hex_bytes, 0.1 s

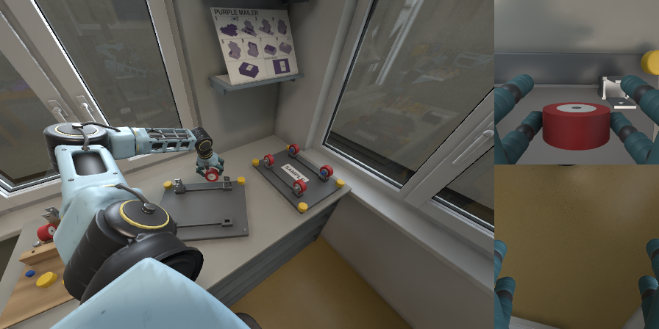R 328 690 -232, 0 100 0, 57 0 82, 112, tips 19 -66 131, 19 66 131, -19 66 131, -19 -66 131. L -165 526 564, 0 96 29, 100 -2 9, 71, tips 19 44 131, 19 -43 131, -19 -37 131, -19 37 131. Base. Head 44 41. Camera 1340, 0 65 76, 100 0 0

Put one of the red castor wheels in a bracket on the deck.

8008008008008008000008008008008008008008008008008008008008198AE82481E8578065DB800800800800800800800800800800800800800800800800800
